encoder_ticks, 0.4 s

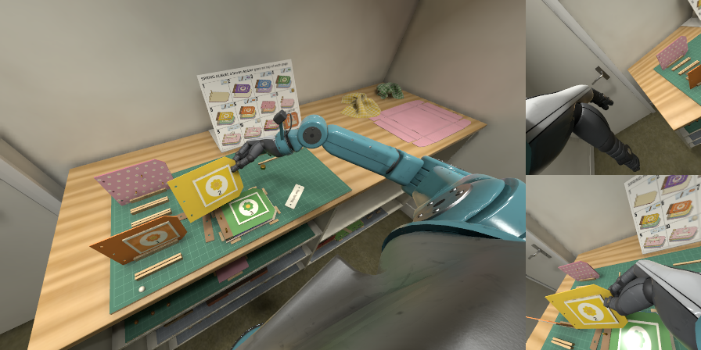R joints 19 60 -14 120 80 -48 72, 476 -204 164, 1 91 -42, 93 -16 -34, 0, tips 15 42 124, 21 52 126, 6 53 125. L joints 25 83 33 123 92 -104 30, 361 417 363, 0 0 -100, -100 0 0, 96, tips 15 12 123, 21 -106 124, 4 -106 125. Torso joints 287. Base. Head -37 47. Camera 140 -48 521, 54 -41 -73, -60 -80 0
2268,2733,1887,3411,2962,1507,2866,0,15,42,124,21,52,126,6,53,125,2336,2994,2422,3445,3090,862,2389,96,15,12,123,21,-106,124,4,-106,125,287,0,0,2048,1628,2583

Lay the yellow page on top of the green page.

2343,2750,1853,3343,3072,1361,2928,0,20,73,106,19,28,114,5,41,119,2336,2995,2422,3445,3090,862,2389,96,15,12,123,21,-106,124,4,-106,125,287,0,0,2048,1628,2583
